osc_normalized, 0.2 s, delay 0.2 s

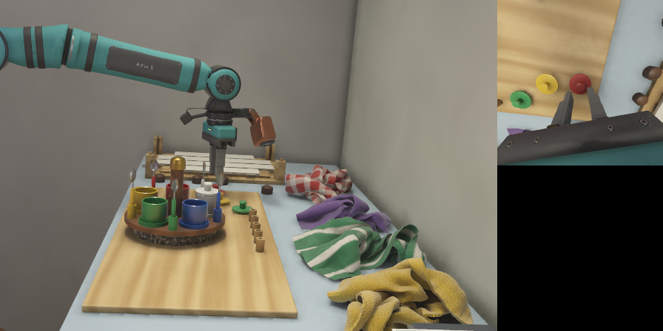R 741 185 78, 0 0 -100, -42 91 0, 28. Camera 797 -1296 428, 2 98 -22, 100 0 7

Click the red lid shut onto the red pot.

[0.000, 0.000, -0.107, 0.000, 0.000, 0.000, 0.50]
